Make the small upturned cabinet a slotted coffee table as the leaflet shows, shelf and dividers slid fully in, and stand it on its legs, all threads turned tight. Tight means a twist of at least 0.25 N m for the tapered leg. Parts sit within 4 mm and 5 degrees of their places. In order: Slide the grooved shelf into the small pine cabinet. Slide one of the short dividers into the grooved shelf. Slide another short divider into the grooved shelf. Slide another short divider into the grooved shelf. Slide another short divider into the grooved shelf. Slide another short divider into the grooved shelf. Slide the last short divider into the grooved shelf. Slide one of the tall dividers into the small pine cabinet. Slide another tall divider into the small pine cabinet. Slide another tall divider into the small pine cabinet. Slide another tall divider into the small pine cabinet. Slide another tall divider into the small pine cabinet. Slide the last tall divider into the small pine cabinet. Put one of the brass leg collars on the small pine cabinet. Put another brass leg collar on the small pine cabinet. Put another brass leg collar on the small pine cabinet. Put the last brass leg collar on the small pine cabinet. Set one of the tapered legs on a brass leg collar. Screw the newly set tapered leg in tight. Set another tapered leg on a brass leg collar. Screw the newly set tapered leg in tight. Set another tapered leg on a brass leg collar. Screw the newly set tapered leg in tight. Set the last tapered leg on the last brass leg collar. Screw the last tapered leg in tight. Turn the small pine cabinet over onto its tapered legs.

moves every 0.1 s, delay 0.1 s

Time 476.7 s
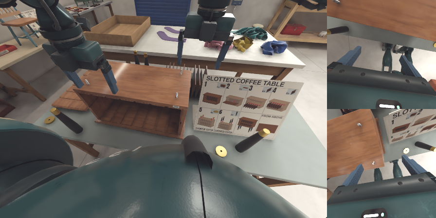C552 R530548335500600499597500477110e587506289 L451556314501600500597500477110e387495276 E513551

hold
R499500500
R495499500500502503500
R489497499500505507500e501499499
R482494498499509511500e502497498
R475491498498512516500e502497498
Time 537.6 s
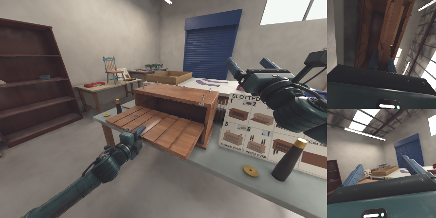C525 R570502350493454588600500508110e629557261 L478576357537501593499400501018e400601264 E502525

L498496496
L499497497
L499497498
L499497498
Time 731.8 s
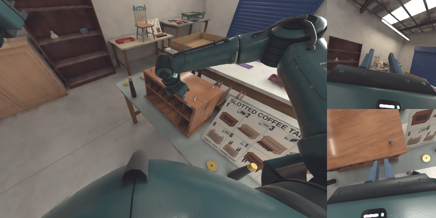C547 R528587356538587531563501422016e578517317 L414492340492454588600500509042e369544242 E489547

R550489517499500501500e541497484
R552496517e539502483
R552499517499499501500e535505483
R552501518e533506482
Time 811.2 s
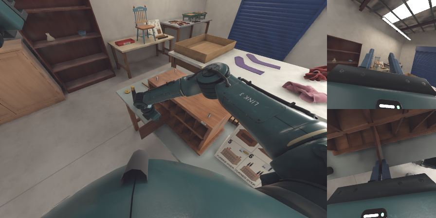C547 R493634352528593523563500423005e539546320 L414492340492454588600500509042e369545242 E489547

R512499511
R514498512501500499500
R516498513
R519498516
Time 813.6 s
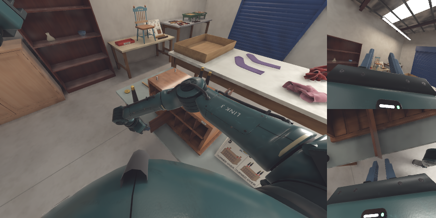C547 R479636338538587532564500423020e525553314 L414492340492454588600500509042e369544242 E489547

R522501517
R524500520
R524500519
R523500519
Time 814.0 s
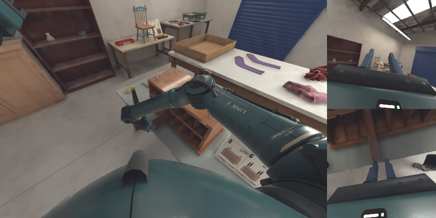C547 R489636344538587532564500423020e534552318 L414492340492454588600500509042e369544242 E489547

R523500520e517494506
R524499520
R524499519
R524500519
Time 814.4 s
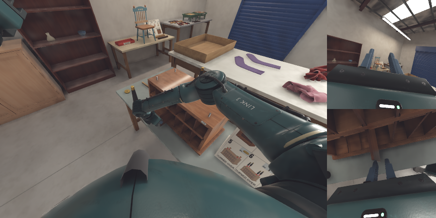C547 R499636353538587532564500423020e542550320 L414492340492454588600500509042e369544242 E489547

R521500518
R518500516
R513500511
hold
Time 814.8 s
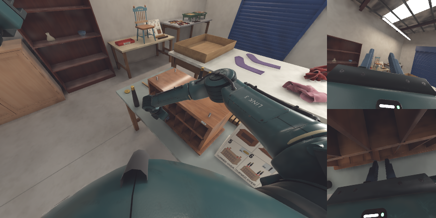C547 R508636360538587532564500423020e548550321 L414492340492454588600500509042e369544242 E489547

hold
hold
hold
R500500500
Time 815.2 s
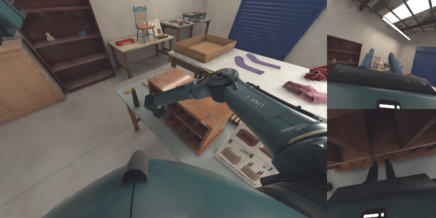C547 R508636361538587532564501423020e548550321 L414492340492454588600500509042e369544242 E489547

R502500502
R504500503
R505500504
R504500504
R504500504
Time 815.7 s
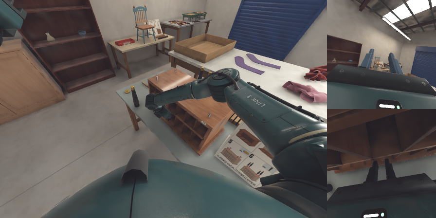C547 R510636362538587532564501423020e549550321 L414492340492454588600500509042e369544242 E489547

R506500504
R508500505e502496501
R500500500e500500499
Re499503499
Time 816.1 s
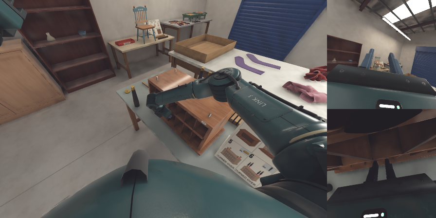C547 R510636362537587532565501424020e549549321 L414492340492454588600500509042e369544243 E489547

hold
R500500501500500500500
hold
R501500500
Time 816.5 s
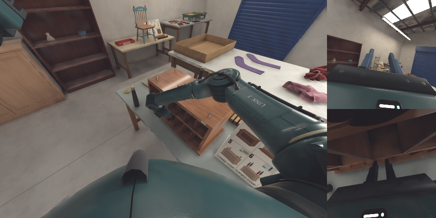C547 R510636362538587532564501423020e549550321 L414492340492454588600500509042e369544242 E489547

R498499497
R490497491
R483489486500500500496
R484474487
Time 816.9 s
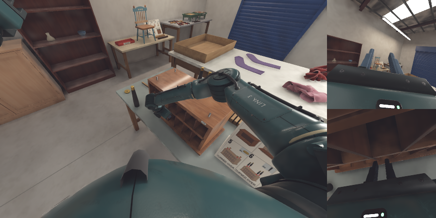C547 R507635359538587532564500423020e547549321 L414492340492454588600500509042e369544242 E489547

R489461492
R495454496e505470503
R499451499e506469503
R500450500500501499500e506472501
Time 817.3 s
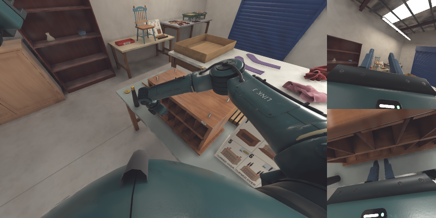C547 R503618356537587533564501423016e549538322 L414492340492454588600500509042e369544242 E489547

R500450500e507471499
R500450499
R503451501
R509453504499500500500
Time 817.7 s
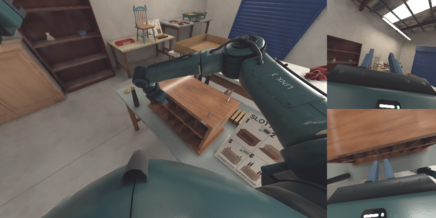C547 R503595356538587532564501423016e553525322 L414491340492454588600500509042e369544243 E489547

R519460508
R532472512499500501500e531482496
R540485516
R541494517499500501500
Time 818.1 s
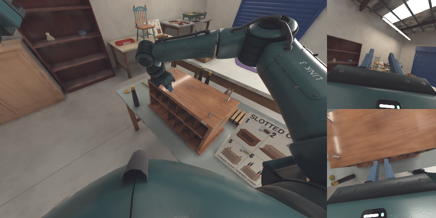C547 R514580361537588532564501423016e565519320 L414492340492454588600500509042e369544242 E489547

R536499515
R527500511499500500500
R517500507499500500500
R507500503
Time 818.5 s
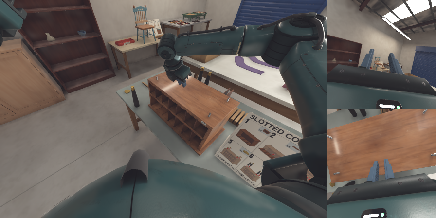C547 R527580366536588530564500423016e575519318 L414492340492454588600500509042e369544242 E489547

hold
hold
B503502501
B511508505
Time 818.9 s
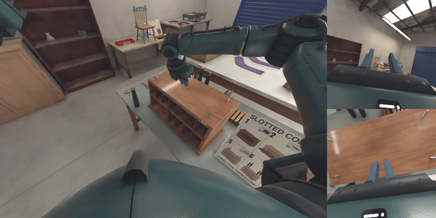C547 R528580367536588530564500423016e575520319 L414491340492454588600500509042e369544243 E489547

B523516511
B533524516
B538527518
B537527517
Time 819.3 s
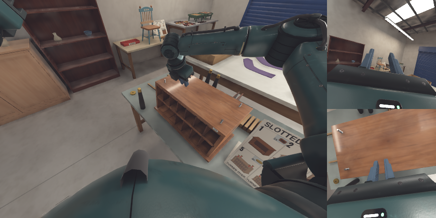C547 R528580367536588530564500423016e575520318 L414492340492454588600500509042e369544242 E489547

B530521514
B519513509
hold
hold
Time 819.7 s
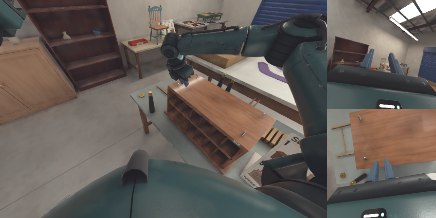C547 R528580366536588530564500423016e576519318 L414492340492454588600500509042e370544242 E489547

hold
hold
hold
hold
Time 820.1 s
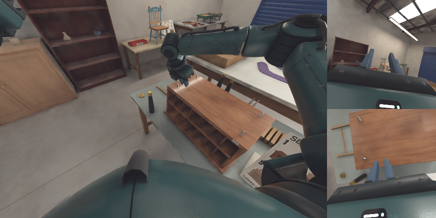C547 R528580366536588530564500423016e575520318 L414492340492454588600500509042e369544242 E489547

hold
R512500501
R525501502
R539502503
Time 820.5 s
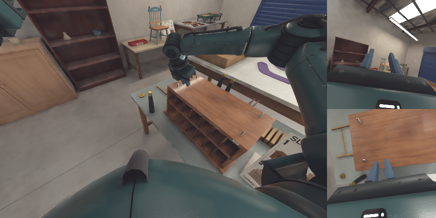C547 R534580367536588530564500423016e580520317 L414492340492454588600500509042e369544242 E489547

R548502503499501501500
R552502503e541501481
R554501504e537500480
R554501504500501500500
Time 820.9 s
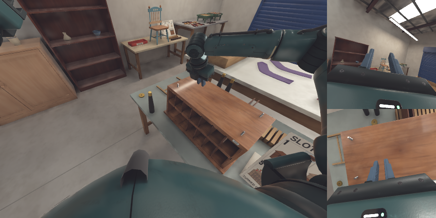C547 R556581369535589529563500423016e597521310 L414492340492454588600500509042e369544242 E489547

R553502504500501501500
R553502504499501501500
R554502504
R553501504e524506478
